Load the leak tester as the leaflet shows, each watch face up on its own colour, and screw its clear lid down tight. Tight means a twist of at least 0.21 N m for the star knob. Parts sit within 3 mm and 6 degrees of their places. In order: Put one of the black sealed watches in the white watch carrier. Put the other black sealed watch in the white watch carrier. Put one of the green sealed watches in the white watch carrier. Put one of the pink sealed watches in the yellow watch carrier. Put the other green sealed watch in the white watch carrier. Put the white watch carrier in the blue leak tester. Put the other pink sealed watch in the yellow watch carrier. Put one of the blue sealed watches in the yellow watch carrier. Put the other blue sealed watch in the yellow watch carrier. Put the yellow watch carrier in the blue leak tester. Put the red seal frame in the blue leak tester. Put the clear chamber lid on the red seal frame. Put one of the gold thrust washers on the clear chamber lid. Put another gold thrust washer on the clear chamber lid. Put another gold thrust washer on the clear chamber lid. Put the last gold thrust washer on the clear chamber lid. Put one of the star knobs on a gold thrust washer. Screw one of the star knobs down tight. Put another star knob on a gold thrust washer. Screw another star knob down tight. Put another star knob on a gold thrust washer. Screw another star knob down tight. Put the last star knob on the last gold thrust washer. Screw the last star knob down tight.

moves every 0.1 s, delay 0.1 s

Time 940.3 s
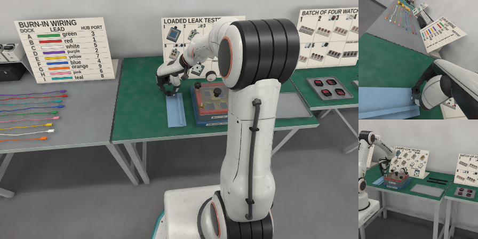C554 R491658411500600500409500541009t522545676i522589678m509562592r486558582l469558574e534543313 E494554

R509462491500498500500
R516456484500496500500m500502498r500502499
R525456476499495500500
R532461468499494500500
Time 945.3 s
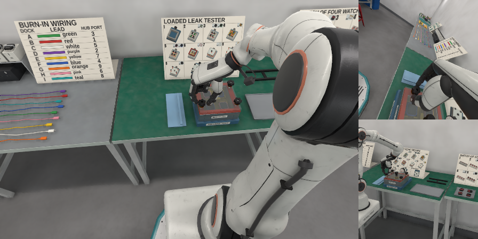C553 R529636375500600500402500518019t521539677i522596678m509564591r486560581l469558574e543531282 E494554

Ri500499500m499499509r500499505l501498508
R503499502i500498500m499499507r500500503
R510500508m500499507r500500503l501499506
R516502512m500500503
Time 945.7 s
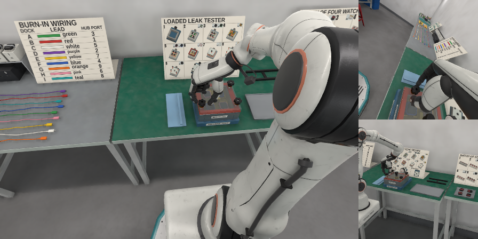C553 R530636376500600500402500518020t521538677i522597678m509562602r486558588l469556582e543531282 E494554

R519502511i500497500m500500503r500500503
R520500504501500500500i500494499r500500503
R518499496i500493499r500500503
R515499489500500500500
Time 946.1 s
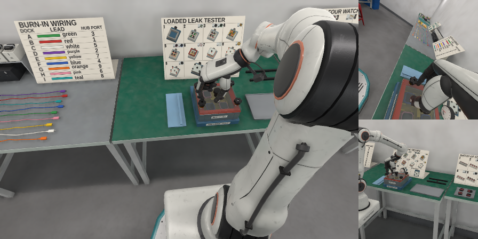C554 R537637379500600501402500518020t521538677i521597679m509561605r486557592l470556584e545532287 E494554

R509500482i500495499
R503500478
R495500478
R490500482i500501500
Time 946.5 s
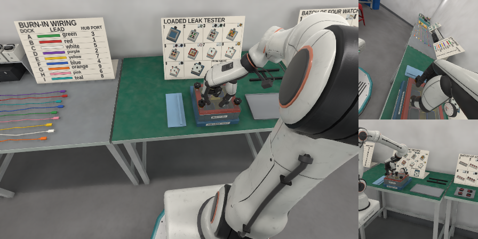C553 R540637371499600501402499518016t521538677i522590677m509561605r486557594l470556584e544531281 E494554

R485501487i500504501
R482501494
R482500503i499505501
R485499510
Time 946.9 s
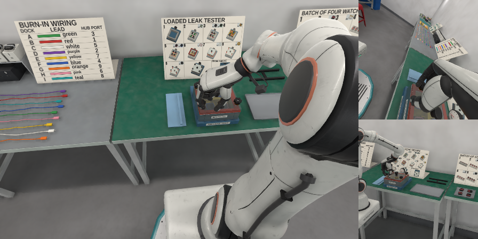C553 R534637368500600500402500518018t522538677i522592678m509561606r486557594l470556584e543530277 E494554

R490499517i499504501
R497499520i499504501
R505499521i499503500
R511500518i499499499
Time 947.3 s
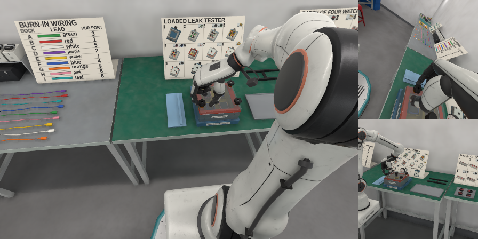C553 R531637375500600499402500517021t522538677i522598679m509562606r486557594l470556584e543531282 E494554

R516500512
R519499505i499496499
R518499496i500494499
R516500488i500494499
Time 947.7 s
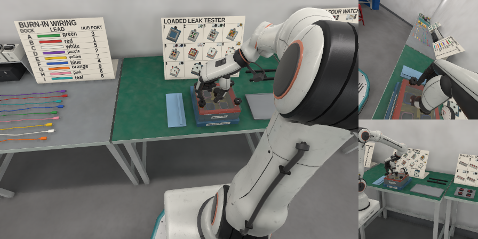C554 R537637379500600500402500518021t522538677i521598678m509561605r486557594l470556584e545532287 E494554

R510500482
R503500479
R495500478i500499500
R490500481
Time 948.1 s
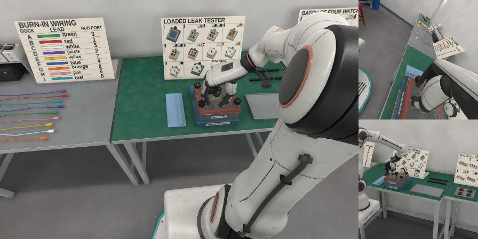C553 R540637373499600501402499518017t522538677i521591677m509561605r486557594l470556584e545531283 E494554

R485501487i500503501
R482501494i500505501
R482500503i499507501
R485499510
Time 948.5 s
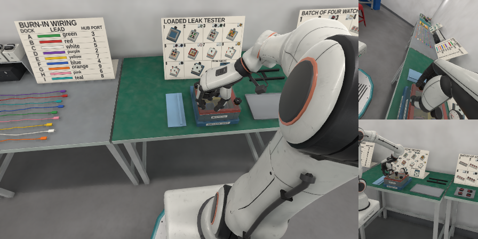C553 R534637368500600500402500518018t522538677i522593678m509561606r486557594l470556584e543530277 E494554

R490499516
R497500519
R505500521
R512500518i499499500
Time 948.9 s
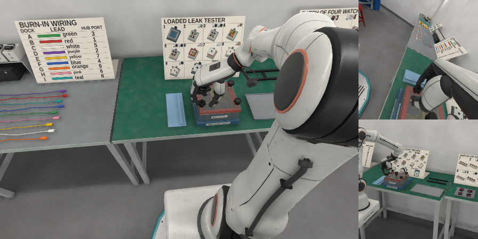C553 R531637375500600499402500517021t522538677i522598678m509562606r486557594l470556584e543531282 E494554

R516499512i499497500
R518499504i499496500
R518500496i500494500
R515500489i500495499
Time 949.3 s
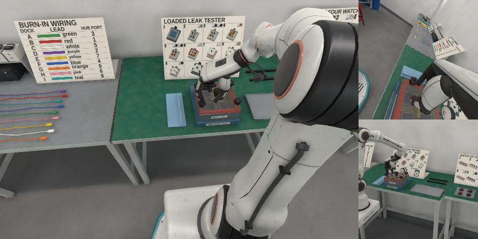C554 R537637379499600500402499518021t522538677i520598679m509561605r486557594l470556584e545532287 E494554

R509500482i500496499
R503500478i501496499
R496500477i500499500
R490500481
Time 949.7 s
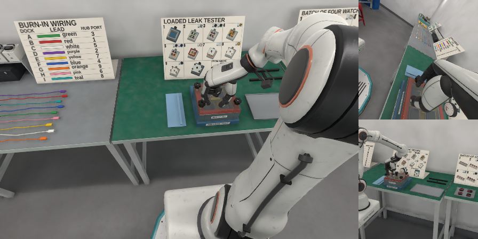C553 R541637373499600501402499518017t522538677i522591677m509561605r486557594l470556584e545531283 E494554

R485500487i500503501
R482500494i499505501
R481500503i499506501
R485500507
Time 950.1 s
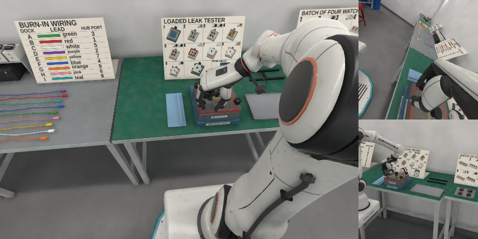C553 R534637368500600500402500518018t522538677i522592678m509561606r486557594l470556584e543530277 E494554

R492499506i499504500
Ri499504500
hold
hold
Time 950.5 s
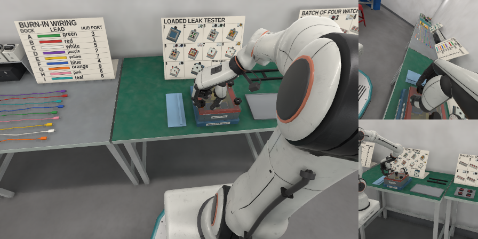C553 R531637370500600500402500518019t522538677i522594678m509562606r486557594l470556584e542530279 E494554

hold
hold
R499500509
R498500517i499502501
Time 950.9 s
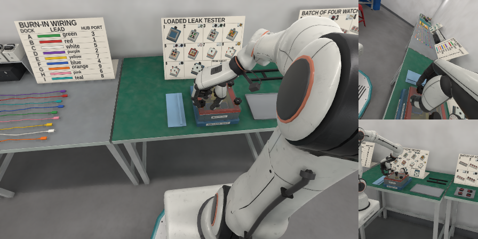C553 R531637371500600500402500518019t522538677i522595678m509562606r486557594l470556584e542530279 E494554

R503500521
R510500519
R516500513i499496499
R518499506
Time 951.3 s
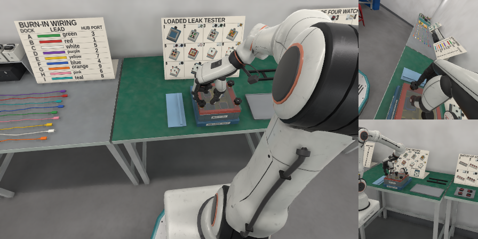C553 R533637379500600500402500518022t522538677i521601679m509562606r486557594l470556584e544531286 E494554

R518499498i500493499
R515500490
R510500484i501497500
R505500479i501497499
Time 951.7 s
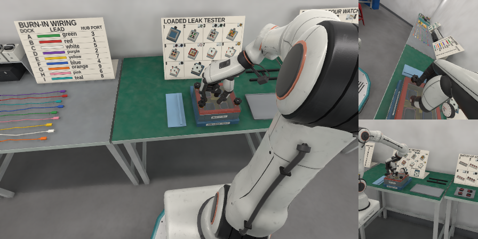C554 R540637377499600501402499518019t522538677i521595678m509561605r486557594l470556584e546532286 E494554

R497500477
R491500480
R485500485i500503501
R482501492i499505501
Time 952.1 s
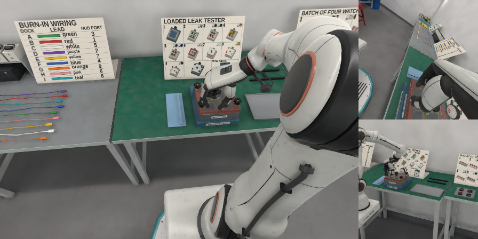C553 R539637369500600501402499518017t522538677i522591677m509561605r486557594l470556584e544530280 E494554

R482500501i499506501
R484500509i499505501
R489499515
R495500519
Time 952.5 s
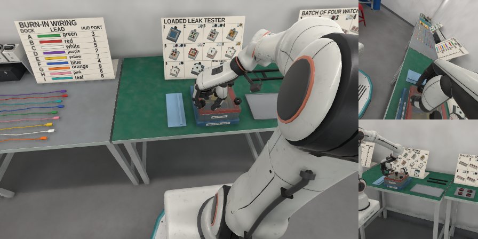C553 R531638372500600500402500518019t522538677i522595678m509561606r486557594l470556584e543530280 E494554

R503500520i499502500
R510500518i499498499
R516499513i499497499
R519499507i499495499
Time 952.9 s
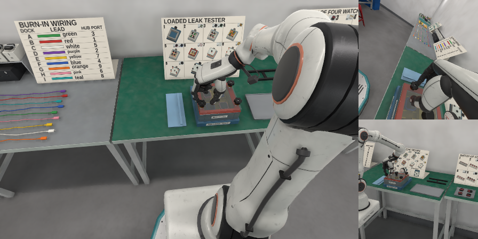C554 R534638379500600500402500518022t522538677i521600679m509561606r486557594l470556584e545532287 E494554

R518500498i500494499
R516500490i500494499
R510500483i500495499
R504500479
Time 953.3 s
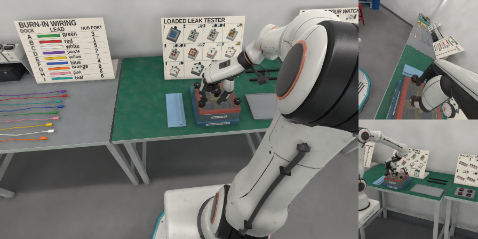C554 R540638377499600500402499518019t522538677i521596678m509561605r486557594l470556584e546532287 E494554

R497500478i500498500
R491500480i500501501
R486500485i499503501
R482500492i499505501
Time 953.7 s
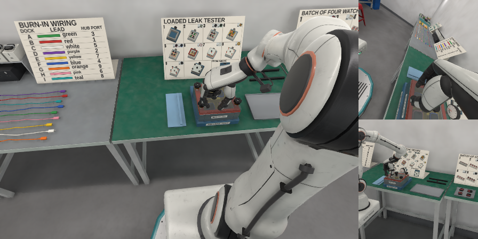C553 R538638369500600501402500518016t522538677i522589677m509561605r486557594l470556584e543530278 E494554

R482500501i499506501
R484500509i499505501
R489499515
R495499520
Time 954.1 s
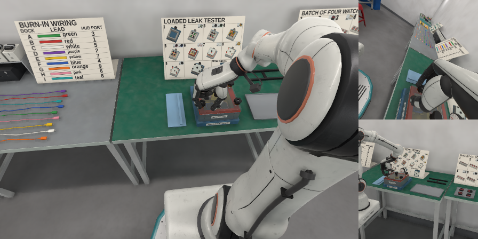C553 R531638371500600500402500518018t522538677i522593678m509562606r486557594l470556584e542530279 E494554

R503500521i499503500
R509500518
R508500511i500498499
Ri500496499
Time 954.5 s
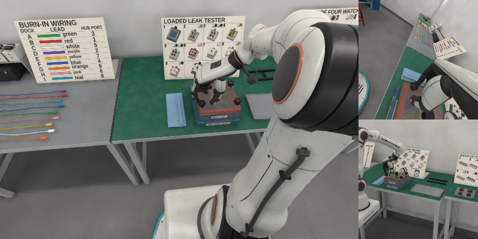C553 R532638378500600500402500518021t522538677i521600679m509562606r486557594l470556584e544531286 E494554

Ri500495499
R501499498
R503499499i500495499
R509499501i501494499
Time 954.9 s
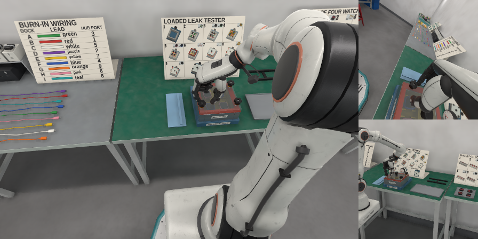C553 R533638379500600500402500518021t522538677i521598678m509562606r486557594l470556584e544532286 E494554

R515500502
R517500497i501493499
R516500490
R511500483
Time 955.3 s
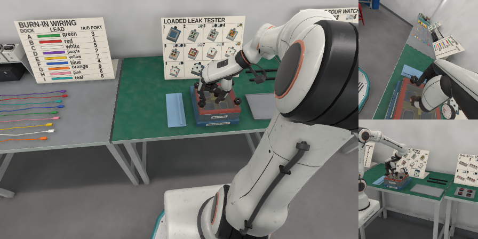C554 R539638379499600500402499518019t522538677i521594678m509561605r486557594l470556584e545532287 E494554

R506500480
R503500481i500500501
R501500485i500503501
R491500484i500503501
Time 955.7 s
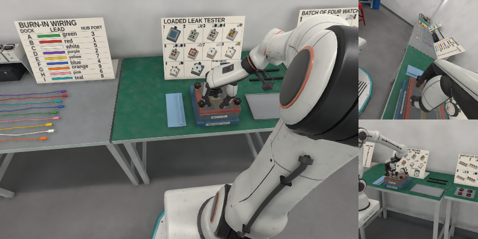C553 R541638372499600501402499518017t522538677i522592678m509561605r486557594l470556584e545531282 E494554

R480499483i500502500
R473499493
R473499508i500502500
R480500519
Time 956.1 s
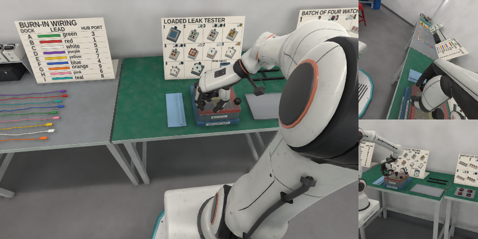C553 R533638368500600500402500518018t522538677i522594678m509562606r486557594l470556584e542530277 E494554

R489500523i499501500
R496500516
hold
hold
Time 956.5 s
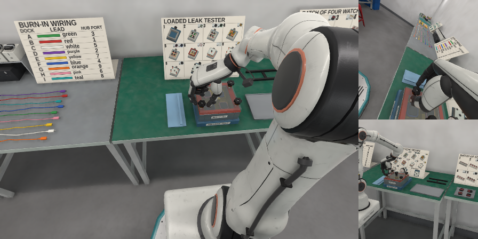C554 R528638375500600499402500518019t522538677i521595678m509562606r486557594l470556584e543531283 E494554

hold
hold
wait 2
Rt500506500i500495500
hold
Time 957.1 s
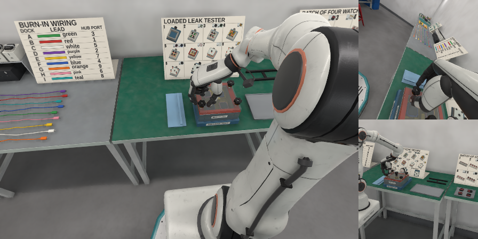C553 R528638375500600500402500518019t522538677i521595678m509562606r486557594l470556584e543531283 E494554

Rt499506500i500494500
Rt500506498i501494498
Rt501516495i502484495m500500496r500500497l501500497
Rt502526491i504474491m500499495r500500496
R500499500500506500500t503529490i505472490m500500495r500500496l501501496
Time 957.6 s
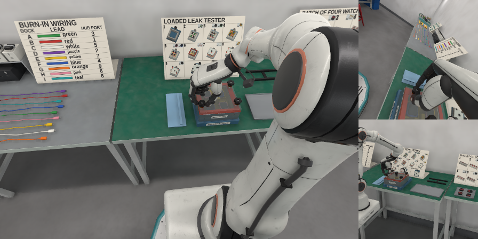C553 R528638375500600500402500518013t522542677i522591678m509562603r486557592l470556583e543531283 E494554

R500499500500517500500m500500495r500500496l501501496
R500499499500528500500m500500495r500500496
R500499498501537499500m500500496r499501496l500501497
R500499498501539499500m500500496r499501496l500501497
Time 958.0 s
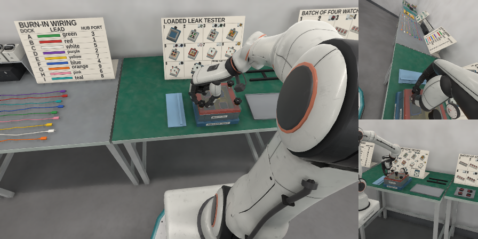C553 R528638375500600499416500554012t521543676i524591678m509561596r486557586l470557578e540529271 E494554

R500499498501535499500m500500496r500501496l500501497
R500499499501530499500t505528491m500500496r500501496l500501497
R500500498501526499500t506528491m500501497r500501497l500501497
R500500498501521499500
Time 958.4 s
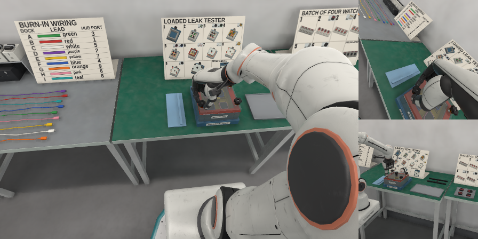C553 R528638375499600499446500584012t520543676i524591678m509562592r486558582l469558574e538530259 E494554

R500500498501518499500m500502498r499502498
R500500498500517499500
R500501498500517499500
R501501498500517498500
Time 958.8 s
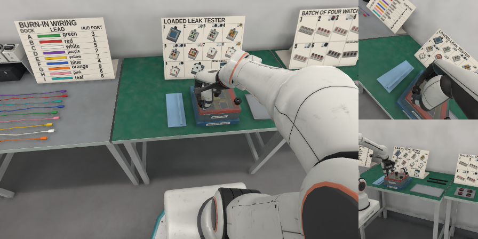C553 R528638375499600500472500596013t521543676i524591678m509564589r486560580l469559573e539531251 E494554

R501501498500516498500
R501501498499516499500
R501501498499516499500t506528491i502472491r500501499
R501501499500516499500
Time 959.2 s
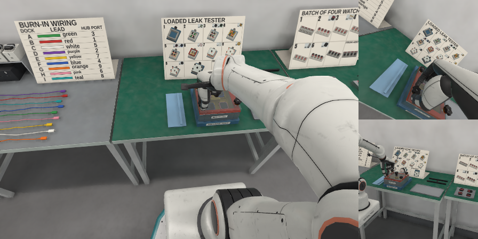C553 R528638375499600500497500600013t521544676i524591678m509564589r486560580l469559573e541531248 E494554

R501501499500517499500
R501501499499517499500
R501501499499520498500
R501501499499524498500
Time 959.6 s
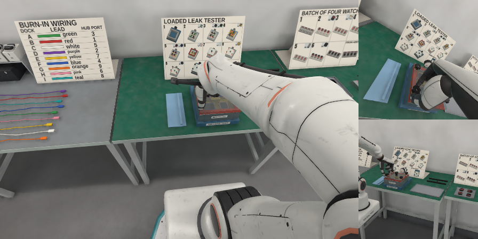C553 R528638375499600500522500598012t525544677i521591678m509564589r486561579l469559573e543531248 E494554

R501500500500526499500t501527491i505472490
R501500500500527499500
R501500500499527499500t499527491
R500500501499527499500
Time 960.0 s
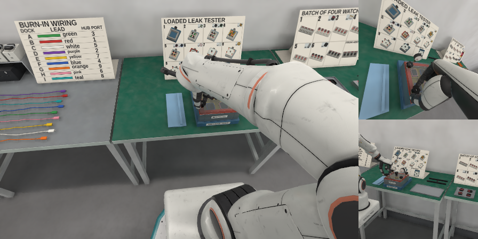C553 R528638375499600501558499581013t526543677i522591678m509564589r486561579l469559573e544530254 E494554

R500499501499528499500
R501499501499528500500
R501499500499527500500
R501499500499527499500
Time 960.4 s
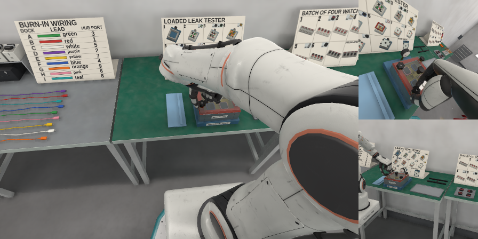C553 R528638375499600501586500550013t524543677i522590678m509564589r486561579l469559573e540529266 E494554

R501499501499527499500
R501499501499527500500
R501499500499527500500
R501499500499528500500
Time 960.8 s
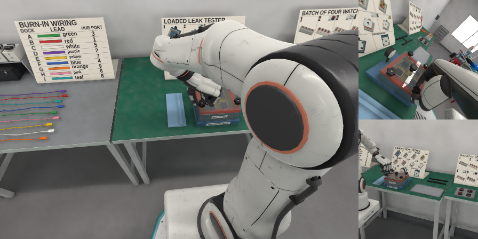C553 R528638375500600501599500511013t522543677i522590678m509564589r486561579l469559573e534530278 E494554

R501499500499528501500
R501499500499527501500
R501499500499526500500
R500499500499526500500
